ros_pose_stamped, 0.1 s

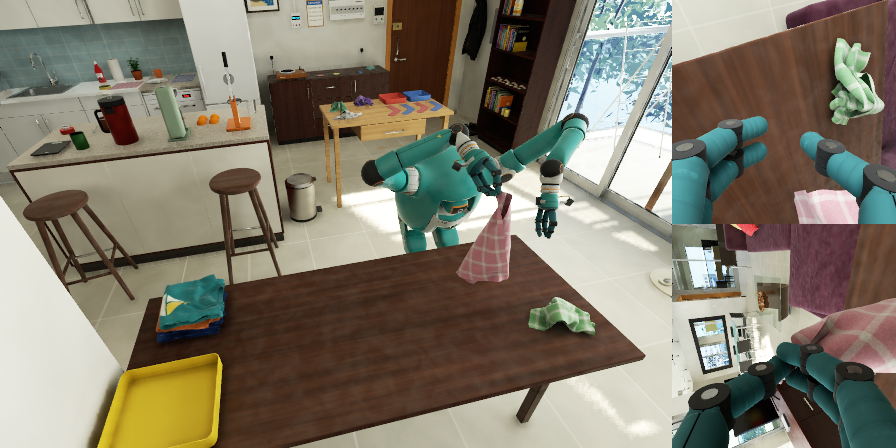R 569 -136 434, 89 16 -43, -42 -8 -90, 0, tips 0 -3 144, 12 2 146, -12 8 146. L 498 167 170, 46 -16 -87, 82 -29 49, 26, tips 0 22 145, 12 -21 147, -12 -21 147. Base. Camera 1352 -748 959, -81 13 -58, 19 98 -5
right_pose: {position: {x: 0.5687, y: -0.1361, z: 0.4339}, orientation: {x: -0.650, y: 0.541, z: -0.345, w: 0.407}}
right_gripper: {position: 0.0000}
right_thumb: {thumb_x: 0.0000, thumb_y: -0.0033, thumb_z: 0.1444}
right_index: {index_x: 0.0115, index_y: 0.0024, index_z: 0.1459}
right_middle: {middle_x: -0.0115, middle_y: 0.0079, middle_z: 0.1464}
left_pose: {position: {x: 0.4982, y: 0.1673, z: 0.1695}, orientation: {x: 0.789, y: 0.560, z: 0.149, w: 0.204}}
left_gripper: {position: 0.0257}
left_thumb: {thumb_x: 0.0000, thumb_y: 0.0218, thumb_z: 0.1453}
left_index: {index_x: 0.0115, index_y: -0.0208, index_z: 0.1468}
left_middle: {middle_x: -0.0115, middle_y: -0.0211, middle_z: 0.1467}
base: {forward: 0.0000, left: 0.0000, turn_left: 0.000}

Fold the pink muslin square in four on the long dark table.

right_pose: {position: {x: 0.5686, y: -0.1360, z: 0.4347}, orientation: {x: -0.648, y: 0.540, z: -0.347, w: 0.409}}
right_thumb: {thumb_x: 0.0000, thumb_y: 0.0056, thumb_z: 0.1400}
right_index: {index_x: 0.0115, index_y: -0.0040, index_z: 0.1430}
right_middle: {middle_x: -0.0115, middle_y: -0.0005, middle_z: 0.1433}
left_pose: {position: {x: 0.4985, y: 0.1674, z: 0.1695}, orientation: {x: 0.789, y: 0.560, z: 0.149, w: 0.204}}
left_thumb: {thumb_x: 0.0000, thumb_y: 0.0221, thumb_z: 0.1459}
left_index: {index_x: 0.0115, index_y: -0.0218, index_z: 0.1465}
left_middle: {middle_x: -0.0115, middle_y: -0.0210, middle_z: 0.1473}
base: {forward: 0.0000, left: -0.0001, turn_left: 0.000}
